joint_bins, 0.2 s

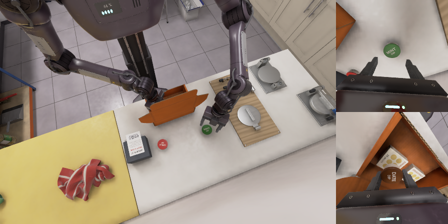R joints -11 19 -56 102 6 -62 8, 270 30 77, 22 21 -95, -71 71 0, 54. L joints 13 42 -36 84 -51 -32 40, 457 231 78, 21 -22 -95, 71 71 -1, 76. Torso joints 944. Base. Camera 588 -7 847, -35 8 -93, 34 94 -5

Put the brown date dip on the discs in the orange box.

130 124 128 113 127 139 128 112 129 127 128 127 128 128 127 176 128 128 128 128
